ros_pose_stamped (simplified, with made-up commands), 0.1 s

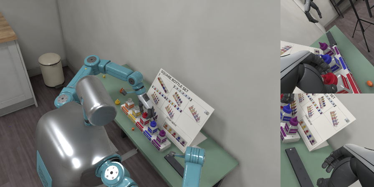R 440 -341 153, -1 0 -100, 92 39 -1, 25, tips 15 27 124, 24 67 125, 6 66 125. L 477 50 104, 0 0 -100, -21 98 0, 24, tips 15 -28 124, 24 -67 125, 5 -67 125. Base. Camera -148 -657 1092, 47 58 -66, 81 -59 6
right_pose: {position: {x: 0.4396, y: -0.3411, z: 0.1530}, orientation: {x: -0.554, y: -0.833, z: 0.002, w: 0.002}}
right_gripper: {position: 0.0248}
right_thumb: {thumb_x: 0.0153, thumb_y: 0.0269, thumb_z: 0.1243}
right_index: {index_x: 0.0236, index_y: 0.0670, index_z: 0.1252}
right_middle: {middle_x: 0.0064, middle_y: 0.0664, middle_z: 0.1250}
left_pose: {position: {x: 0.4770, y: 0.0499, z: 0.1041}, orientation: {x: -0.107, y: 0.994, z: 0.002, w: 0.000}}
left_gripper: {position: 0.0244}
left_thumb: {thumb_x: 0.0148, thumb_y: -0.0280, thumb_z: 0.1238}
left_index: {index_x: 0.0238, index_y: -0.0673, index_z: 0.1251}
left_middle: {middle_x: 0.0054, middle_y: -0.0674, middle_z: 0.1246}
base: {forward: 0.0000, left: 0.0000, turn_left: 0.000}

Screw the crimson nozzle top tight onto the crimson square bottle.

right_pose: {position: {x: 0.4395, y: -0.3414, z: 0.1529}, orientation: {x: -0.554, y: -0.833, z: 0.002, w: 0.002}}
right_gripper: {position: 0.0251}
right_thumb: {thumb_x: 0.0153, thumb_y: 0.0265, thumb_z: 0.1246}
right_index: {index_x: 0.0236, index_y: 0.0672, index_z: 0.1253}
right_middle: {middle_x: 0.0064, middle_y: 0.0666, middle_z: 0.1251}
left_pose: {position: {x: 0.4766, y: 0.0492, z: 0.1034}, orientation: {x: 0.116, y: 0.993, z: 0.002, w: 0.001}}
left_gripper: {position: 0.0095}
left_thumb: {thumb_x: 0.0165, thumb_y: -0.0537, thumb_z: 0.1147}
left_index: {index_x: 0.0220, index_y: -0.0540, index_z: 0.1211}
left_middle: {middle_x: 0.0054, middle_y: -0.0548, middle_z: 0.1197}
